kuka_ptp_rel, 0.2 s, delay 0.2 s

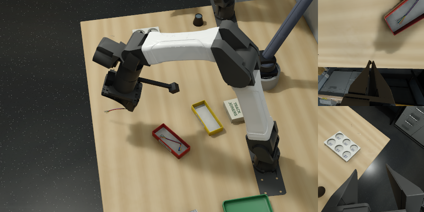R joints -44 -20 138 48 50 84, 312 -345 119, 58 33 -74, 74 -60 31, 75. L joints 26 20 93 51 91 12, 405 123 69, 27 -11 -96, 24 97 -4, 7. Camera 420 1035 1223, -6 -62 -78, -99 11 -1

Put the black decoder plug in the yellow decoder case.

L: PTP_REL {A1 1.03, A2 -7.38, A3 8.29, A4 1.40, A5 -4.61, A6 -8.37}
L: GRIP(3.9)
